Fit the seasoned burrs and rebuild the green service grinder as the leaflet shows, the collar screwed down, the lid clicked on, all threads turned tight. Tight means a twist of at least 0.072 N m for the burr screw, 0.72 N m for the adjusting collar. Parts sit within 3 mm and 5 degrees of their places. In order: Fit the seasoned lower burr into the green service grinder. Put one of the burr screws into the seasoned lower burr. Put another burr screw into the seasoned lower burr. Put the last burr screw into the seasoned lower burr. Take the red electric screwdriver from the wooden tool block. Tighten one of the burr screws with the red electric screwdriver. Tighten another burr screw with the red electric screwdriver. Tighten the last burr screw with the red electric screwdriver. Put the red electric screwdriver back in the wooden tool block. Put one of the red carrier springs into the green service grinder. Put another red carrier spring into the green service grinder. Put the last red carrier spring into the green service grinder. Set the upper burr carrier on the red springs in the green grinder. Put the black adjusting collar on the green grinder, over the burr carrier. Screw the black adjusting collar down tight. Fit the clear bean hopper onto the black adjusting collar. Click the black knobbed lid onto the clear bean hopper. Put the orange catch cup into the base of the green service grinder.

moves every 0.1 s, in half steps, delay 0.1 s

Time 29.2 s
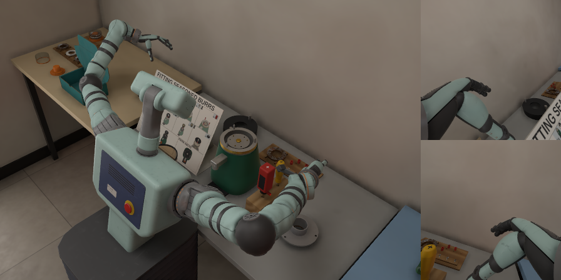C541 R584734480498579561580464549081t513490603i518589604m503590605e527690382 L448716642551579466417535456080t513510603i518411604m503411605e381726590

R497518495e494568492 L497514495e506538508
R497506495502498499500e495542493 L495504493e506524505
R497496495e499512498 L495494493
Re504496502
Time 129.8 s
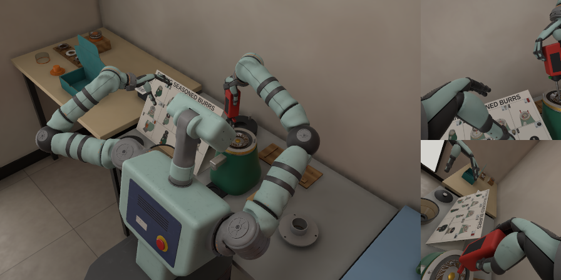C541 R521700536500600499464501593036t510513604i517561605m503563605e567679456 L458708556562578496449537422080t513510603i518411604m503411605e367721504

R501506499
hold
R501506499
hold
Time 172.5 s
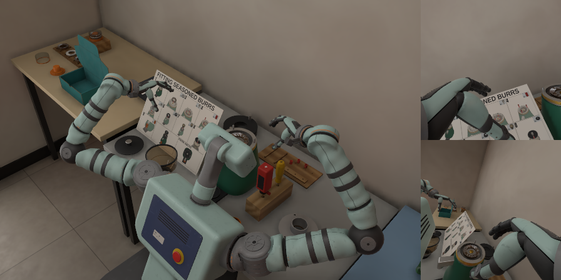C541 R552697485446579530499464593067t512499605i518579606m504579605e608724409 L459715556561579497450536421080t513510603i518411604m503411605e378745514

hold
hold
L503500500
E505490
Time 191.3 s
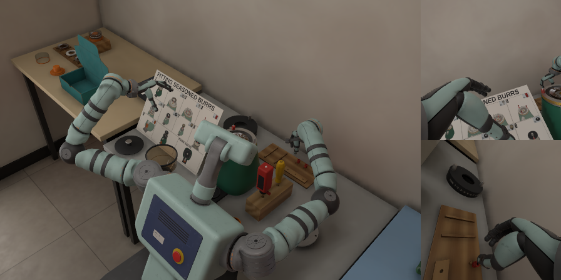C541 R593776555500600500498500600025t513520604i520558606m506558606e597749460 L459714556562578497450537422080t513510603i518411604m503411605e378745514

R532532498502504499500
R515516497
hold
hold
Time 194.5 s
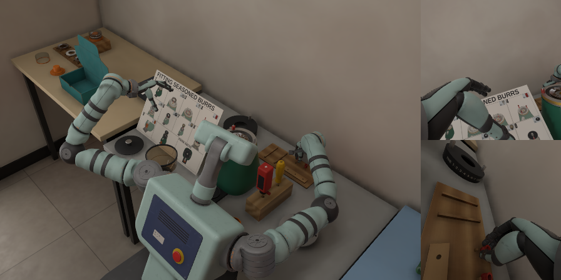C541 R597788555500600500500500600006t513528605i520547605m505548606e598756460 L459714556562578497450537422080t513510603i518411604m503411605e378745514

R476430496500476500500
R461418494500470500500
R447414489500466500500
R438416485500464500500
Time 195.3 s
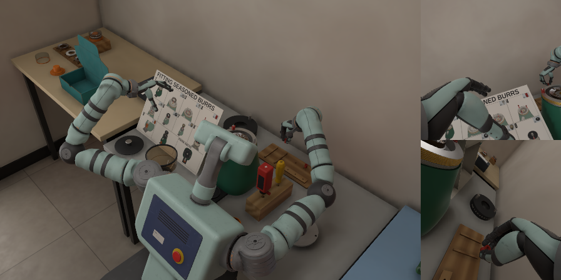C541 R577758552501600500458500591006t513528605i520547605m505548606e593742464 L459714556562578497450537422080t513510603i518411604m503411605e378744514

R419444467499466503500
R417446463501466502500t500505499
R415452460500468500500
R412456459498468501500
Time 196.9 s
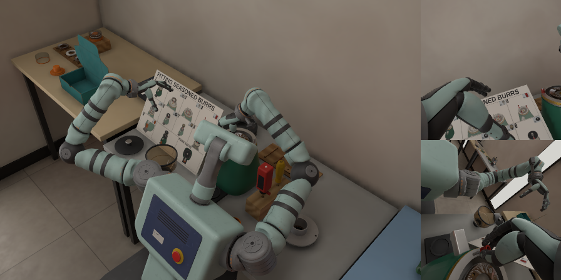C541 R518734524500600500404500527006t512529604i520546605m506548606e579729472 L459714556562578497450537422080t513510603i518411604m503411605e378744514

R501502494
R502506492
R501506494
R501504497
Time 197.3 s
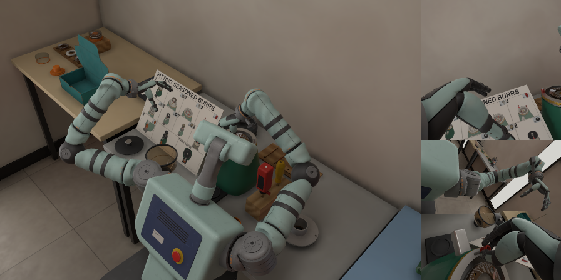C541 R518735523500600499404500527006t512529604i520546605m506548606e580730472 L459714556562578497450537422080t513510603i518411604m503411605e378744514

R499502498
R498500497
R500500496
R501500494
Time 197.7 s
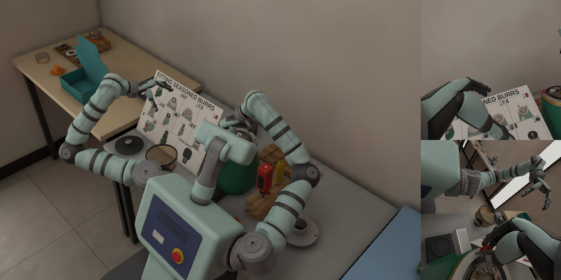C541 R518736523500600499404500527006t512529604i520546605m506548606e580731472 L459714556562578497450537422080t513510603i518411604m503411605e378744514

R501500494
hold
R501498497
R501500497
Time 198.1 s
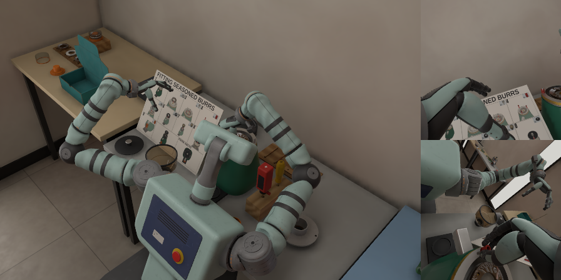C541 R518737523500600499404500527006t512529604i520546605m506548606e581731472 L459714556562578497450537422080t513510603i518411604m503411605e378744514

R501510497
R501516497
R499516498
R498512497
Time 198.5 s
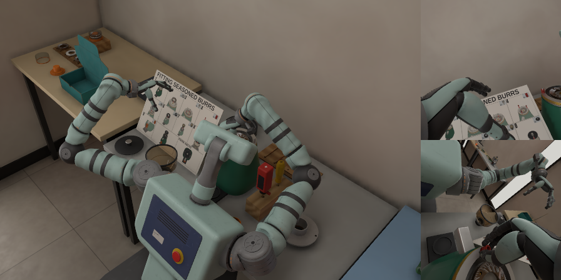C541 R518740523500600499404500527006t512529604i520546605m506548606e581733472 L459714556562578497450537422080t513510603i518411604m503411605e378744514

R500504496t501504499
hold
hold
Rt501503499m500498499
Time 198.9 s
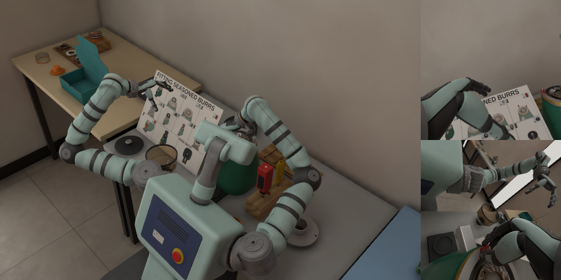C541 R518741523500600499404500527006t513528604i520546605m506548606e582734472 L459714556562578497450537422080t513510603i518411604m503411605e378744514

Rt500501500i500499500m500499500
Rt500499500i500501500m500501500
Ri500502500m500502500
Rt500498500i500502500m500502500
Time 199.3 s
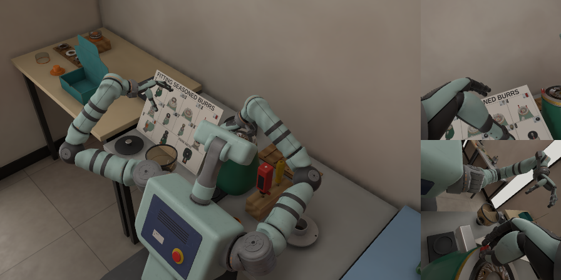C541 R518741523500600499404500527007t513527605i520546605m506549606e582734472 L459714556562578497450537422080t513510603i518411604m503411605e378744514

Rt500498500i500503500m500503500
Rt500495500i500507500m500507500
Rt500497500m500505499
Ri500505500
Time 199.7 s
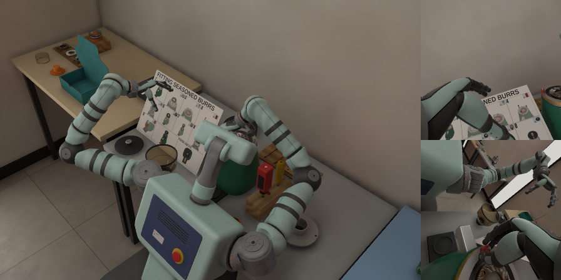C541 R518741523500600499404500527017t513524605i520552605m506554606e582734472 L459714556562578497450537422080t513510603i518411604m503411605e378744514

hold
hold
hold
R501472497t500497500i500503500m500503500
R502450499
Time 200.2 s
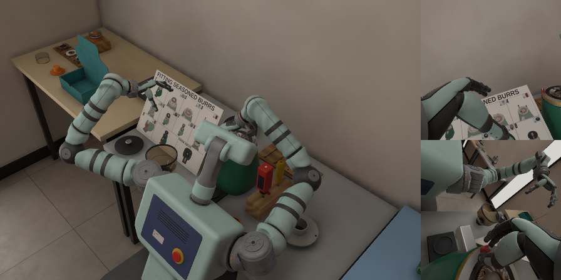C541 R518741523500600499404500527020t513523605i520555605m506556605e582734472 L459714556562578497450537422080t513510603i518411604m503411605e378744514

R518450510502508499500
R540460522502518499500
R565480534500522500500
R584502541500524500500
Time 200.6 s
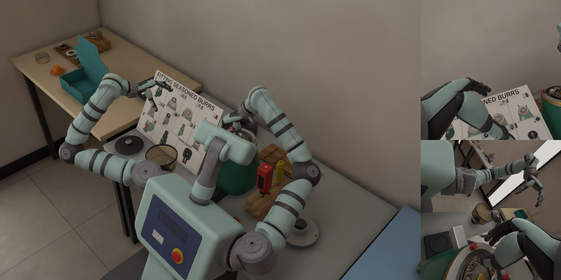C541 R522732526500600500406500534025t513521605i520558605m506559605e580727471 L459714555562578497450537422080t513510603i518411604m503411605e378744514

R591516541502524499500
R592524538502522499500
R591528534502520499500
R589534531502520499500
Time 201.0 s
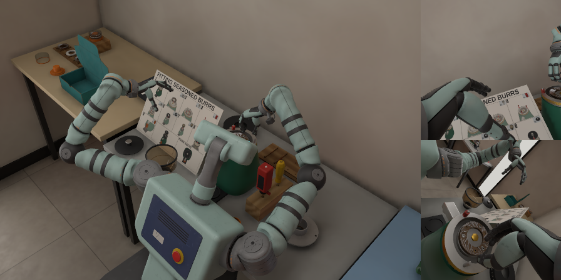C541 R544736537499600500414500551025t513520605i520558605m506559605e585731468 L459714556562578497450537422080t513510603i518411604m503411605e378744514

R587540527502520499500
R586544526502520499500
R586548523502518499500
R584550520502518499500
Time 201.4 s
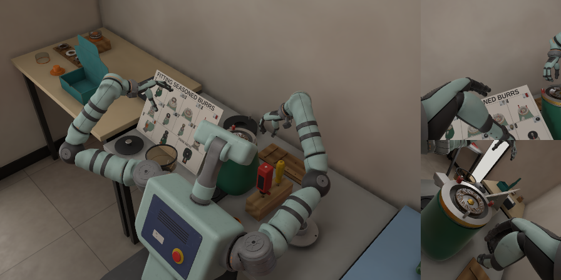C541 R561744543499600500421500562025t513520605i520558605m506559605e588735467 L459714556562578497450537422080t513510603i518411604m503411605e378744514

R583554518502518499500
R581558514499518498500
R579560511499518498500
R578562509502518499500
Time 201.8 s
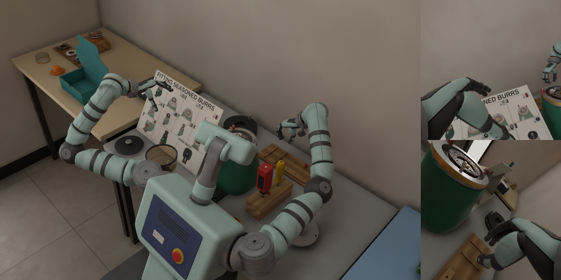C541 R582759548500600500432500573025t513520605i520558605m506559605e591743466 L459714556562578497450537422080t513510603i518411604m503411605e378744513

R574564507502518499500
R570566505502516499500
R562562503502516499500
R552556500502516499500
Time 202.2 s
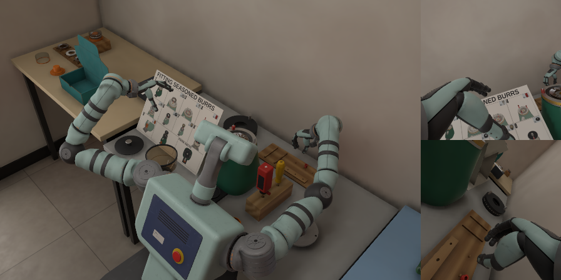C541 R597772550499600500441500580025t513520605i520558605m506559605e592748466 L459714555562578497450537422080t513510603i518411604m503411605e378744513

R537544498501514497500
R524532496501512497500
R512516497
R502504496500502500500
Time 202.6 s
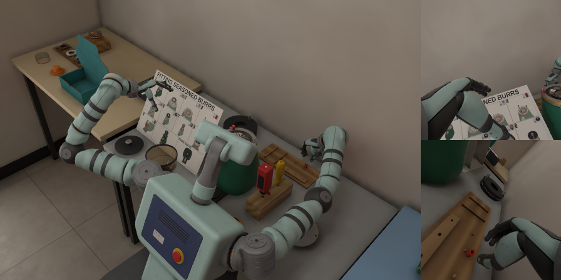C541 R606783550500600500450500587025t513520605i520558605m506559605e593753465 L459714556562578497450537422080t513510603i518411604m503411605e378744513

hold
hold
hold
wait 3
R498496494
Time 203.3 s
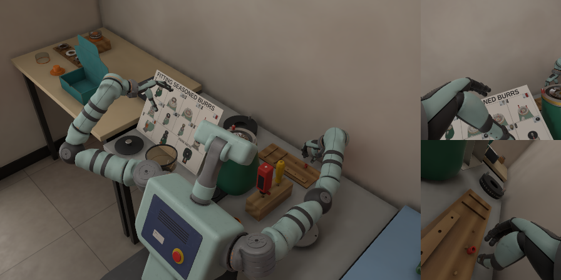C541 R606784550500600500450500587025t513520605i520558605m506559605e593753465 L459714556562578497450537422080t513510603i518411604m503411605e378744513

hold
hold
R498496497
R496502493
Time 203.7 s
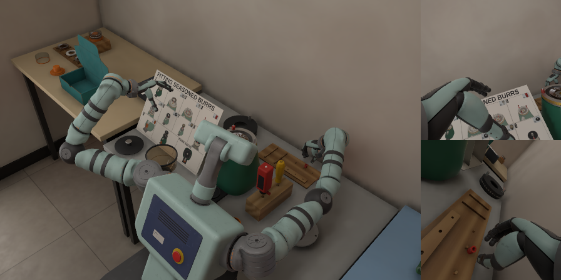C541 R606784550500600500450500587025t513520605i520558605m506559605e593753465 L459714555562578497450537422080t513510603i518411604m503411605e378744513

R491516489
R490524488
R493520490
R495516492
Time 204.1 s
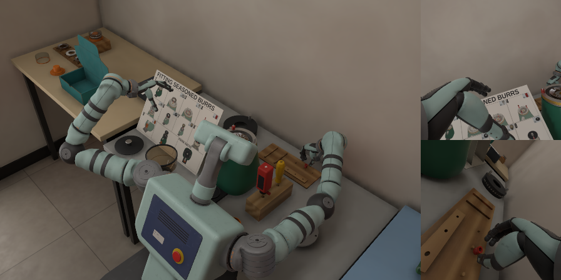C541 R605788549500600500450500587025t513520605i520558605m506559605e595758462 L459714555562578497450537422080t513510603i518411604m503411605e378744513

R493516493
R494512494e502504496
Re500498500
R500496496
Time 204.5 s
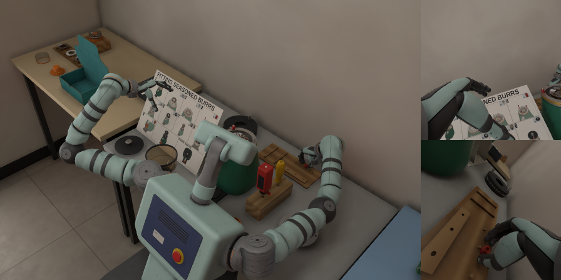C541 R604791548500600500450500587025t513520605i520558605m506559605e597759460 L459714556562578497450537422080t513510603i518411604m503411605e378745513

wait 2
Rt500506500i500496500m500495500
hold
Rt500506500i500496500m500495500
Rt500505500i500496500m500495500
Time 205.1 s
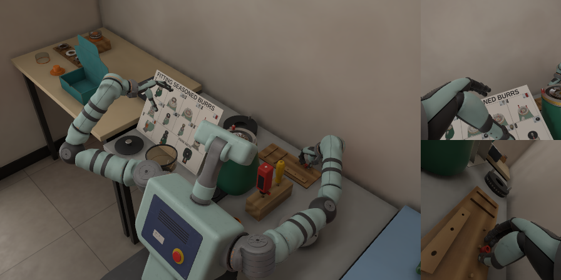C541 R604791548500600500450500587018t513524605i520555605m506555605e597759460 L459714556562578497450537422080t513510603i518411604m503411605e378745513

Rt500505500i500496500m500495500
Rt500504500i500495500m500495500
Ri500495500
Rt500503499i499500500m499499499
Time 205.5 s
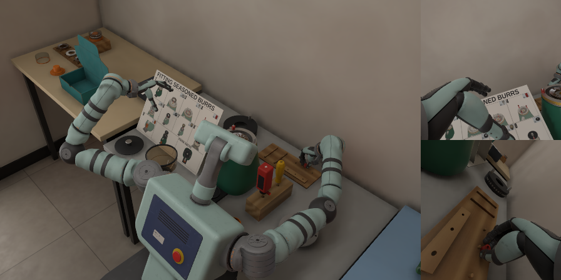C541 R604791548500600500450500587008t513529605i520550605m506550606e597759460 L459714556562578497450537422080t513510603i518411604m503411605e378745513

Rt500504498
Rt500506498i499499499m500497499
Rm500496499
hold
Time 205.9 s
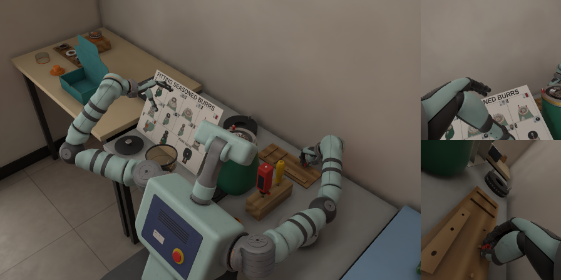C541 R604791548500600500450500587006t513531604i520550605m505550605e597759460 L459714556562578497450537422080t513510603i518411604m503411605e378745514

hold
R500486496
R498474497
R490466495
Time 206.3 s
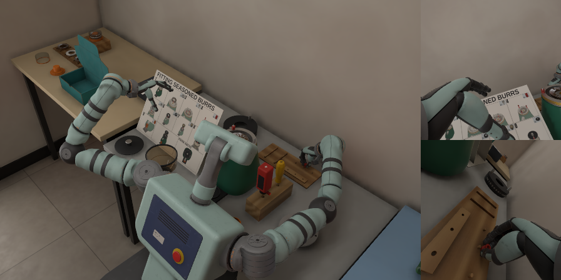C541 R604790548500600500450500587006t513531604i520549605m505549606e597758460 L459714556562578497450537422080t513510603i518411604m503411605e378745513

R479460490
R461448484
R444438479
R433432477t499505499i500498500m500496499
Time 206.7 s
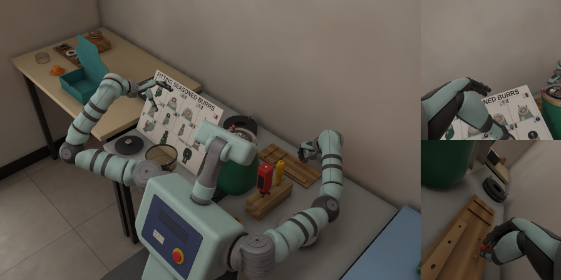C541 R598780546501600500450500587006t513531604i520549605m505549606e599755457 L459714556562578497450537422080t513510603i518411604m503411605e378745513

R429430475
R427428476m500495498
R427430476t500506498i500498499
R426430474
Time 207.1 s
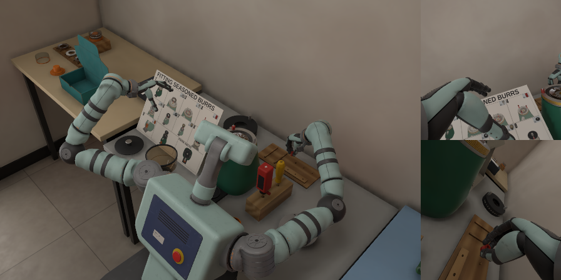C541 R584767542501600500451500587006t513531605i520549605m505549606e601749455 L459714555562578497450537422080t513510603i518411604m503411605e378745514

R426428474
R429428475
R429430475
R428430473
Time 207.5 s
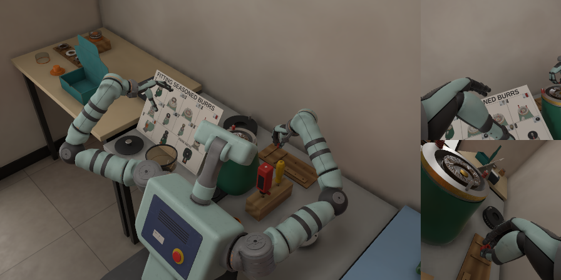C541 R566750536501600500450500587005t513531604i520549605m505549606e599737455 L459714556562578497450537422080t513510603i518411604m503411605e378745514

R428432473
R434440476
R441450479
R453468483
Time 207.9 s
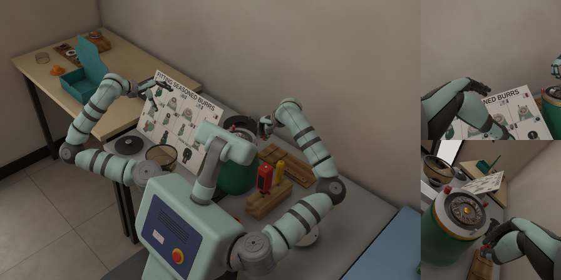C541 R552738532501600500450500587005t513531604i520549605m505549606e596729456 L459714555562578497450537422080t513510603i518411604m503411605e378745514

R467482486t500504499i500499500m500496498
R483492492501500502500
R495496496
Ri499499500
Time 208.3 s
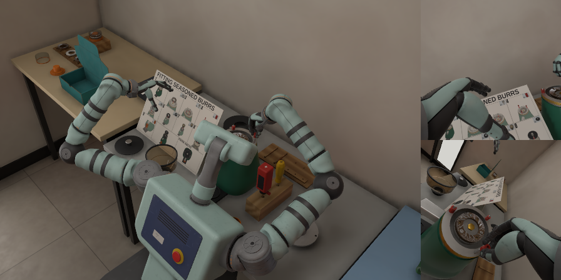C541 R545734529500600500451500587006t513530605i520549605m506549605e594724457 L459714556562578497450537422080t513510603i518411604m503411605e378744514

hold
hold
hold
hold
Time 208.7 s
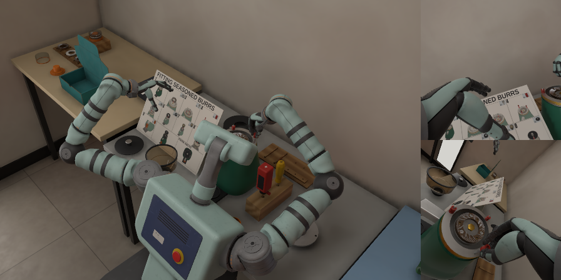C541 R545734529500600500450500587006t513530605i520549605m506549605e594725457 L459714556562578497450537422080t513510603i518411604m503411605e378744514

R501498497
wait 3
R499500498
R497504499
R498506497
R501504497
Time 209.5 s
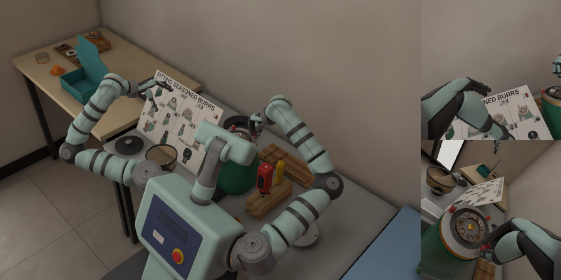C541 R544735530500600500450500587006t513530605i520549605m506549605e594725457 L459714556562578497450537422080t513510603i518411604m503411605e378744514

R499502498
hold
R498500497
R498500494
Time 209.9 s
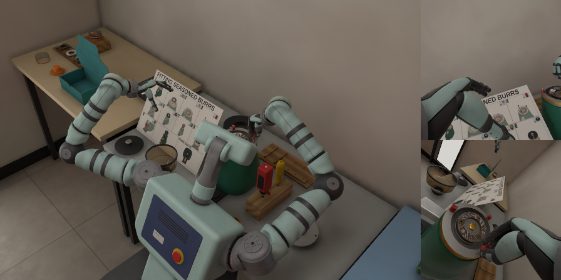C541 R544736530500600500450500587006t513530605i520549605m506549605e594726457 L459714556562578497450537422080t513510603i518411604m503411605e378744514

R501498494
R502498496
R502500496
R502500499
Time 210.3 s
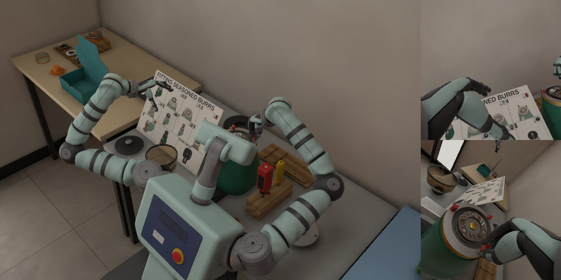C541 R544737529500600500450500587006t513530605i520549605m506549605e594726457 L459714556562578497450537422080t513510603i518411604m503411605e378744514

R501508497
R498518497
R498516497
R501510497
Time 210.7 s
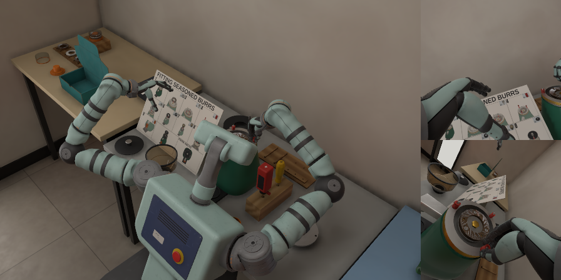C541 R544740530500600500450500587006t513530605i520549605m506549605e595728456 L459714556562578497450537422080t513510603i518411604m503411605e378744514

R501504497
hold
hold
Rt499503499m500498499
Rt499500500i500499500m500499500
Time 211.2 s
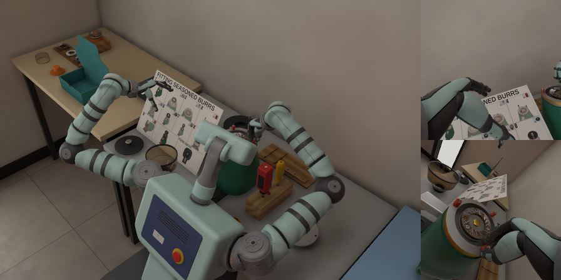C541 R544741530500600500450500587006t513530605i520549605m506549605e596729456 L459714556562578497450537422080t513510603i518411604m503411605e378744514

Rt500499500i500501500m500501500
Rt500498500i500502500m500502500
Rt500498500i500503500m500503500
Rt500497500i500504500m500503500
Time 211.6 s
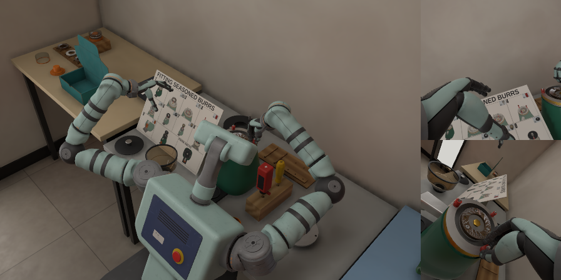C541 R544741530500600500450500587010t513528605i520550605m506551606e596729456 L459714556562578497450537422080t513510603i518411604m503411605e378744514

Rt500495500i500505500m500505500
hold
hold
hold
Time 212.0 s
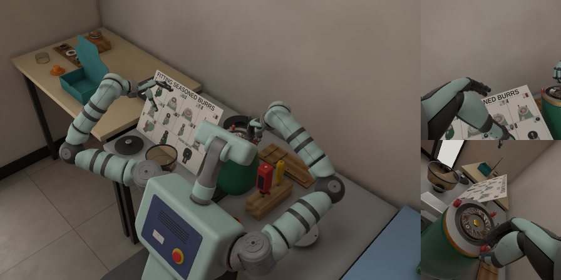C541 R544741530500600500450500587018t512524605i520555605m506555606e596729456 L459714556562578497450537422080t513510603i518411604m503411605e378744514

hold
hold
R501478497
R501460497
R498458497
